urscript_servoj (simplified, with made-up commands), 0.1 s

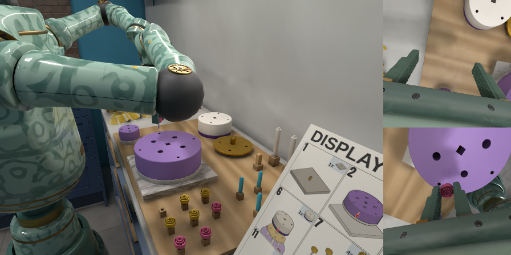R joints 87 21 -77 115 -141 129 -94, 377 -47 165, 0 -1 -100, -63 -77 1, 21. L joints 123 46 -115 127 -124 87 -119, 447 191 191, 34 3 -94, 9 -100 0, 91. Torso joints 341. Base. Camera 256 -721 431, 29 87 -40, 95 -32 -1
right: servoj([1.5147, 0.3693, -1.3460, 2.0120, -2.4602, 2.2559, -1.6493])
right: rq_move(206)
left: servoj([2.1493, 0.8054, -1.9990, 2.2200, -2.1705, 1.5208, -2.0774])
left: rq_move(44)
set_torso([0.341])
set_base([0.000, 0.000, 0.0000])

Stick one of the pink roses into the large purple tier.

right: servoj([1.5045, 0.3220, -1.3736, 1.9637, -2.4639, 2.2060, -1.6215])
right: rq_move(255)
left: servoj([2.1472, 0.8048, -1.9993, 2.2189, -2.1712, 1.5186, -2.0766])
set_base([0.000, 0.000, 0.0002])
